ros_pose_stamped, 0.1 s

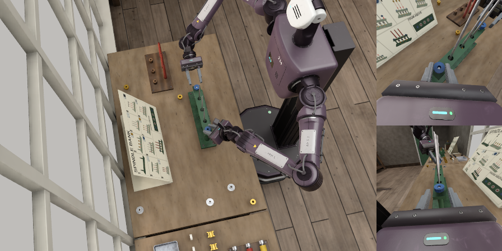R 451 -151 133, 0 98 -21, 100 0 0, 44. L 448 124 146, 45 -55 -70, -77 -64 1, 28. Base. Camera 646 771 1744, -6 -39 -92, -98 21 -2
right_pose: {position: {x: 0.4511, y: -0.1513, z: 0.1335}, orientation: {x: -0.549, y: -0.550, z: -0.444, w: 0.446}}
right_gripper: {position: 0.0442}
left_pose: {position: {x: 0.4482, y: 0.1241, z: 0.1457}, orientation: {x: 0.837, y: -0.389, z: 0.348, w: 0.167}}
left_gripper: {position: 0.0284}
base: {forward: 0.0000, left: 0.0000, turn_left: 0.000}

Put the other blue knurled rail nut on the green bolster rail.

right_pose: {position: {x: 0.4513, y: -0.1513, z: 0.1332}, orientation: {x: -0.548, y: -0.550, z: -0.444, w: 0.447}}
left_pose: {position: {x: 0.4487, y: 0.1247, z: 0.1370}, orientation: {x: 0.836, y: -0.389, z: 0.348, w: 0.167}}
left_gripper: {position: 0.0000}
base: {forward: 0.0002, left: 0.0000, turn_left: 0.000}
